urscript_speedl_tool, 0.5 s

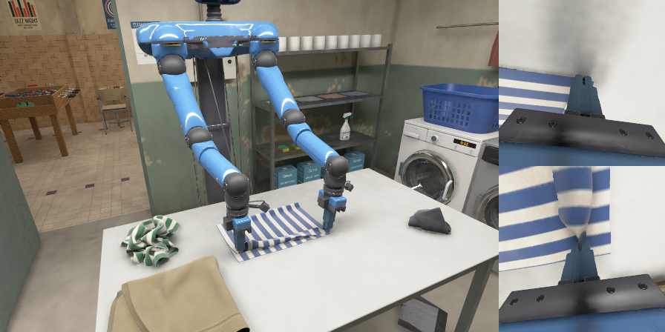R -51 610 773, 0 100 0, 40 0 -92, 3. L 263 612 879, -8 99 -7, 40 -3 -92, 2. Base. Camera 1476, -1 39 92, 100 3 0

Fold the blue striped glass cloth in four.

speedl(in_tool([-0.001, 0.009, -0.014, -0.02, 0.00, 0.00]), a=5) # right
rq_move(143) # right
speedl(in_tool([-0.001, 0.002, -0.004, 0.00, 0.00, 0.00]), a=5) # left
rq_move(162) # left
set_base([0.000, 0.000, 0.000])
